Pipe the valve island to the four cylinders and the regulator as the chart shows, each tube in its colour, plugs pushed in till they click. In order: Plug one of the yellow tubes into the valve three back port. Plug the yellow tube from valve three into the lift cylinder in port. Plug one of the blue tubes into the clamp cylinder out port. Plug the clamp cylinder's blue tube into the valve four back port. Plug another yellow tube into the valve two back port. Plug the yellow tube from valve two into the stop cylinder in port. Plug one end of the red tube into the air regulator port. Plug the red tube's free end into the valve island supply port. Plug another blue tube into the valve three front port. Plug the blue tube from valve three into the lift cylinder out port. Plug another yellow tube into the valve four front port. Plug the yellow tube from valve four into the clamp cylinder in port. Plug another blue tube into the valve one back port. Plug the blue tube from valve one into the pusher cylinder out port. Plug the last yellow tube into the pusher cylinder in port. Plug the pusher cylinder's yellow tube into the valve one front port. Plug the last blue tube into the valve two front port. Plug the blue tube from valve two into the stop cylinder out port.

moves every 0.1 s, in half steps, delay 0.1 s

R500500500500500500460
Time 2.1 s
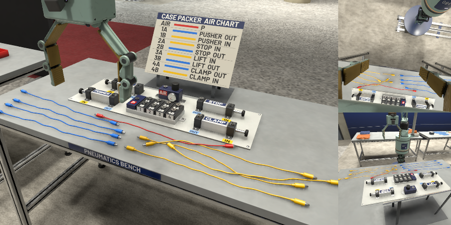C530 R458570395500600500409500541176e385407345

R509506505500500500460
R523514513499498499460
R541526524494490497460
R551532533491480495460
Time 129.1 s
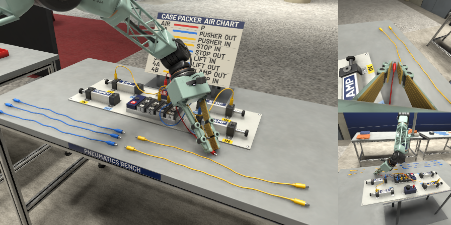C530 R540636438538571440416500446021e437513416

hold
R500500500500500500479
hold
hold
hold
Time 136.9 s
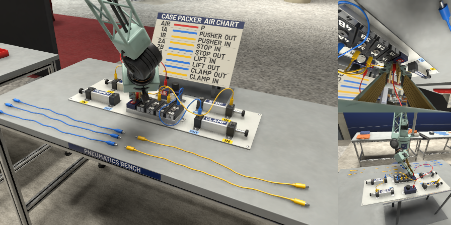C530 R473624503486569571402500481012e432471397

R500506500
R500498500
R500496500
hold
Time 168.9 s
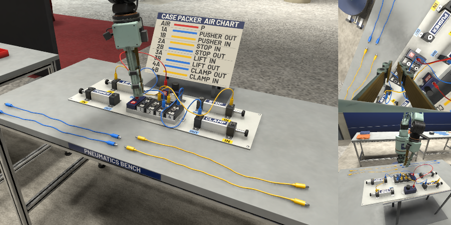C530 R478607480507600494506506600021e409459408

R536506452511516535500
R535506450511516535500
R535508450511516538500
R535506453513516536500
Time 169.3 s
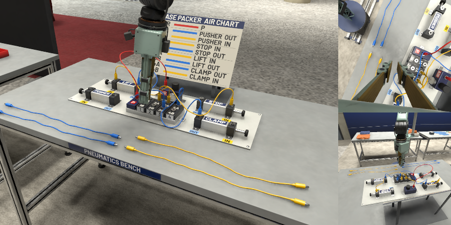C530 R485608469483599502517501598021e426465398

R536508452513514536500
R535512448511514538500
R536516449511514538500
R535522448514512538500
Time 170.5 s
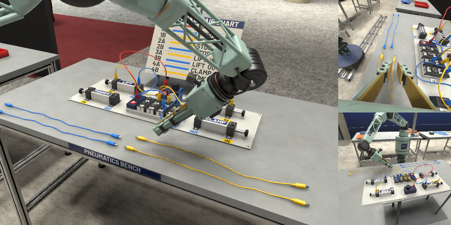C530 R499625445434571526537500593021e464505376

hold
hold
hold
hold
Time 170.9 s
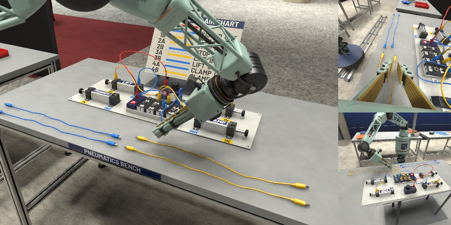C530 R499625444434571526537500593021e465505376

R483508506500502500500
R467516513
R453522519500502500500
R448524521500504500500
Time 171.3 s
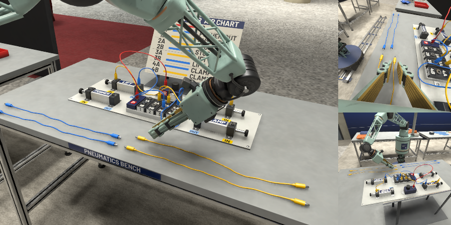C530 R493629447434570527538500592021e463502377

R451526518
R462524514
R478522509
R487520505
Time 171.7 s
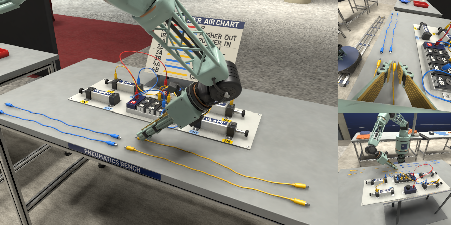C530 R485634450435570528540500592021e460500381

hold
R497504500
hold
hold
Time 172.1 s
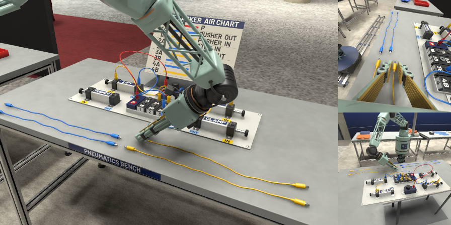C530 R484636450435570528540500592021e460501381

R501500501499500499479
hold
R500500500
hold
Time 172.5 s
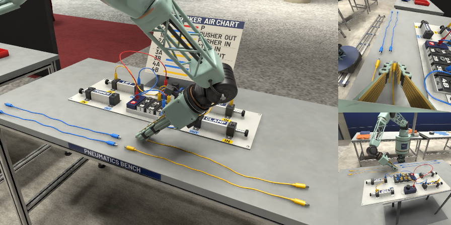C530 R484635450435571528540501592012e460501381

hold
hold
R504482501
R510464504501500499500
R512452505505496491500
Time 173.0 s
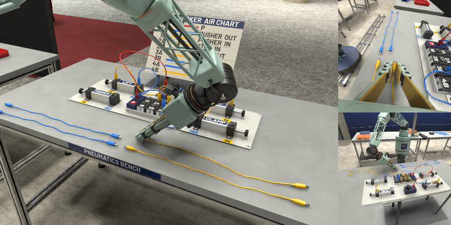C530 R485633451435571528540500592012e459498381

R509456505511490483500
R504464504515488475500
R504470504516486468500
R503472503514486467500
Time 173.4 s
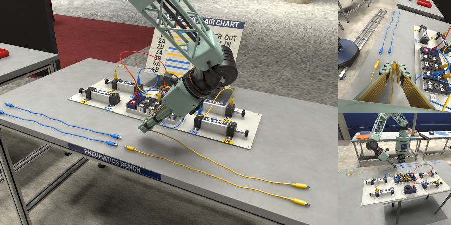C530 R486625452443577531532486594012e453484379

R503474503514486467500
R504476501516486465500
R504478501516486465500
R501478501513486465500
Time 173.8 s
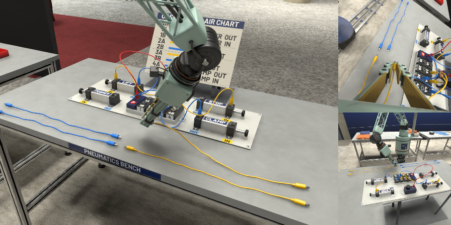C530 R487620452460584536517468593012e445467376

R501480501511486467500
R503482503513486465500
R504482501513486465500
R504482501513486465500
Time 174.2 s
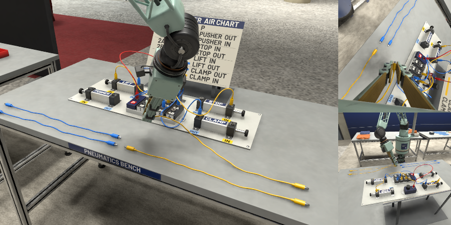C530 R488616453477588542497456590012e436455373

R504484501511486464500
R506488503510486466500
R504488504510486466500
R504490501507486469500
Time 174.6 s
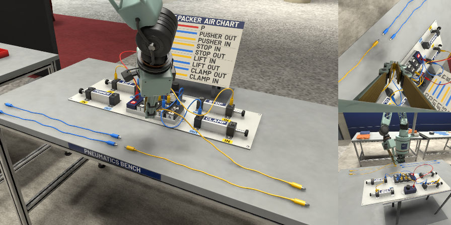C530 R489612453495587548475452584012e429446371

R504490501507488469500
R506492503506488473500
R506494503505488474500
R509496502505488474500
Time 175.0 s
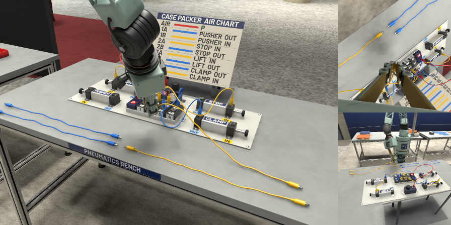C530 R490611454509584553457455578012e425443371

R509494502505488474500
R510496504503488476500
R509496505503486476500
R510498507502484474500
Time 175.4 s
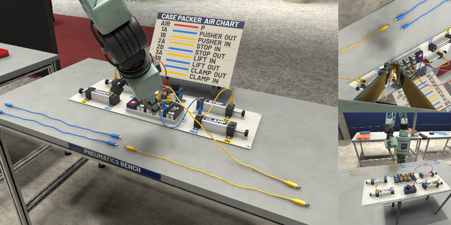C530 R492610454519580557442463572012e424442371

R513498509502484472500
R516500512499480469500
R518500516497478468500
R519502520497476470500
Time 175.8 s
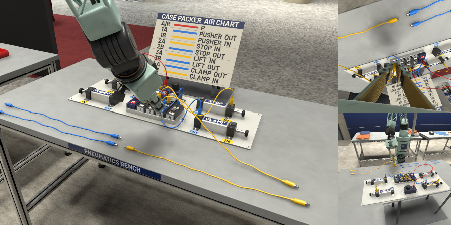C530 R495610456527575560426477563012e424443373

R519506523496474472500
R520510529496472475500
R518516536498472476500
R520520546499480483500
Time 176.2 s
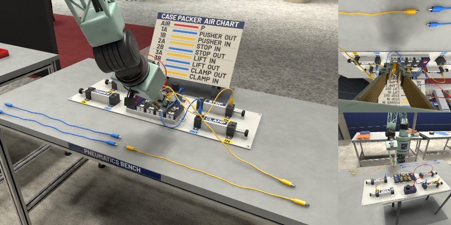C530 R499611462529572563412495547012e428448376

R525526556
R525524556
R522520547
R517512538
